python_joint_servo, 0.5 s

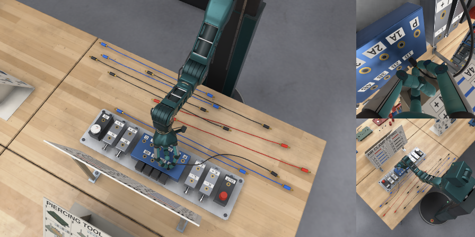R joints 0 37 76 2 -110 -35, 655 62 84, 55 40 -73, 59 43 68, 16, tips 0 29 104, 11 6 153, -7 4 150. Torso joints 670. Base. Camera 975 245 1233, -40 -19 -90, -46 89 2
arm.servo_j([0.000, 0.647, 1.321, 0.033, -1.926, -0.616])
arm.gripper.move(0.016)
arm.move_thumb(0.000, 0.029, 0.104)
arm.move_index(0.011, 0.006, 0.153)
arm.move_middle(-0.007, 0.004, 0.150)
torso.move(0.670)
base.move(0.000, 0.000, 0.000)

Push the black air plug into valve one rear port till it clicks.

arm.servo_j([0.000, 0.648, 1.322, 0.034, -1.926, -0.617])
arm.gripper.move(0.032)
arm.move_index(0.019, 0.010, 0.152)
arm.move_middle(-0.018, 0.011, 0.151)
